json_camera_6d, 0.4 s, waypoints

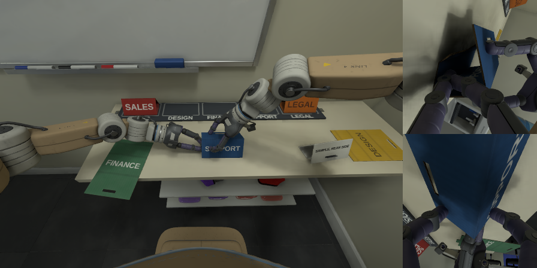R 37 22 540, -51 50 70, 1 82 -57, 52, tips 0 -36 145, 0 33 146. L 14 34 542, 94 21 28, 32 -83 -46, 0, tips 0 -19 140, 0 -26 158. Base. Head 0 50. Camera 1238, 0 -64 -77
{"right": {"position": [0.037, 0.022, 0.540], "rotation": [0.861, 0.288, 0.420, 0.006, 0.819, -0.574], "gripper": 0.052, "thumb": [0.000, -0.036, 0.145], "index": [0.000, 0.033, 0.146]}, "left": {"position": [0.014, 0.034, 0.542], "rotation": [-0.138, -0.520, 0.843, 0.325, -0.828, -0.458], "gripper": 0.000, "thumb": [0.000, -0.019, 0.140], "index": [0.000, -0.026, 0.158]}, "base": [0.000, 0.000, 0.000], "head": [-0.002, 0.874]}

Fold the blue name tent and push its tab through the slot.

{"right": {"position": [0.036, 0.034, 0.544], "rotation": [0.860, 0.285, 0.423, 0.008, 0.821, -0.571], "gripper": 0.055, "thumb": [0.000, -0.038, 0.145], "index": [0.000, 0.034, 0.146]}, "left": {"position": [0.015, 0.038, 0.546], "rotation": [-0.144, -0.519, 0.843, 0.346, -0.824, -0.449], "gripper": 0.000, "thumb": [0.000, -0.040, 0.119], "index": [0.000, -0.021, 0.158]}, "base": [0.000, 0.000, 0.000], "head": [-0.003, 0.874]}
